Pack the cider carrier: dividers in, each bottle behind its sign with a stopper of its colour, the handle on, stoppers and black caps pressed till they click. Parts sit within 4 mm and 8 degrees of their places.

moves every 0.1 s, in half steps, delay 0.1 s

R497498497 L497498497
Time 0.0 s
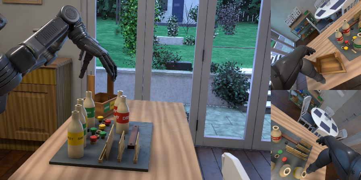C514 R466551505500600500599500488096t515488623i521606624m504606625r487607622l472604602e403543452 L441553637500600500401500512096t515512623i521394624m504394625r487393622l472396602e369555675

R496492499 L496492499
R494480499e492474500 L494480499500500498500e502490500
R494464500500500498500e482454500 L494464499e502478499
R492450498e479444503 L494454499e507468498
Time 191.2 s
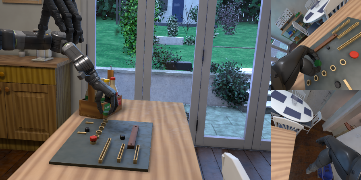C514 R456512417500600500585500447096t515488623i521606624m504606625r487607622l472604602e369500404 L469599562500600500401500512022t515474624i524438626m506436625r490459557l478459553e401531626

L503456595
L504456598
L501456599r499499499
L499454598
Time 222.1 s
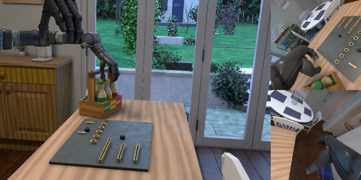C514 R456512417500600500585500447096t515488623i521606624m504606625r487607622l472604602e369500404 L466575604501600500409501542030t515476624i523430626m506431626r490460566l479461559e373528646

L470552411500502500500e519502493
L465552411
L464550413500502500500
L460554415
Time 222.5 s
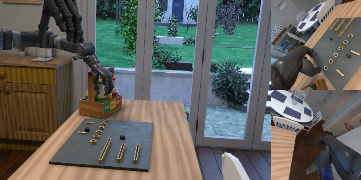C514 R456512417500600500585500447096t515488623i521606624m504606625r487607622l472604602e369500404 L461587585501600500410501544030t515476624i523430626m506431626r490460566l479461559e377529644

L462556416
L463560419500502500500
L467566426
L472568438
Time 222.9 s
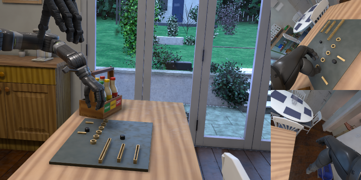C514 R456512417500600500585500447096t515488623i521606624m504606625r487607622l472604602e369500404 L453600567500600500411500545030t515476624i523430626m506431626r490460566l479461559e385534640

L479560457
L487544478
L495522492
L498506499
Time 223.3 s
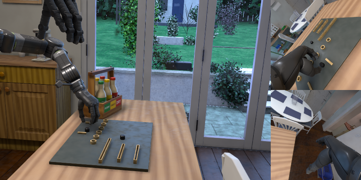C514 R456512416500600500585500447096t515488623i521606624m504606625r487607622l472604602e369500404 L449613558500600500411500545030t515476624i523430626m506431626r490460566l479461559e390540635

hold
hold
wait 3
L499496502
hold
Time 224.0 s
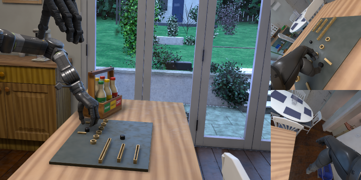C514 R456512416500600500585500447096t515488623i521606624m504606625r487607622l472604602e369500404 L449614557500600500411500545030t515476624i523430626m506431626r490460566l479461559e390541635

hold
hold
L497512501
L496524500t500497500i500505500m500503500
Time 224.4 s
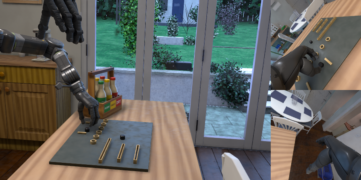C514 R456512416500600500585500447096t515488623i521606624m504606625r487607622l472604602e369500404 L449614558500600500411500545030t515476624i523430626m506431626r490460566l479461559e390541635

L496530500500502500500t500495500i500507500m500506500
L497524501i500507500
L497514501t500496500i500507499m500506499
L498504499t500496500i500507499m500506499
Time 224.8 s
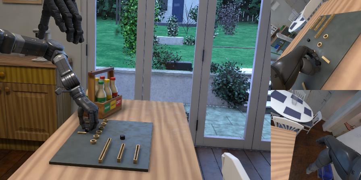C514 R456512417500600500585500447096t515488623i521606624m504606625r487607622l472604602e369500404 L448620558500600500411500546020t515471624i523437626m506436626r490460566l479461559e390543634

Lt500496500i500507500m500505500
Lt500499500i500501500m500500501
Lt501494498i499502499m500501499r500500499
Lt501488496i499504497m500504497r500500497l501499498
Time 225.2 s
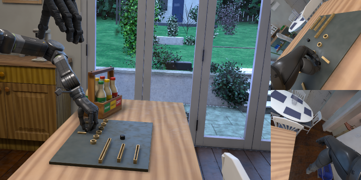C514 R456512416500600500585500447096t515488623i521606624m504606625r487607622l472604602e369500404 L448620558500600500411500546016t515471625i524441626m506439626r490460566l479461559e391543634

Lt502485495i499507497m499506496
Lm499506497r500500497l501499497
Li499508498m499507498r500500497
Ll500500498
